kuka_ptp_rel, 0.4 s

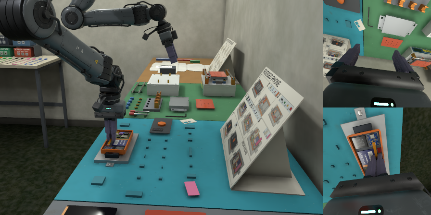R joints -14 44 -65 110 -9 -64 -9, 80 -165 51, -1 0 -100, -100 1 1, 6. L joints -41 -3 3 139 -8 -79 3, 276 248 256, 34 0 -94, 0 100 0, 94. Torso joints 743. Base. Camera 313 -1079 458, -6 95 -31, 100 7 1

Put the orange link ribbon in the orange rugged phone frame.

R: PTP_REL {A1 0.09, A2 -0.11, A3 0.02, A4 -0.53, A5 -0.03, A6 0.40, A7 -0.05}
R: GRIP(6.2)
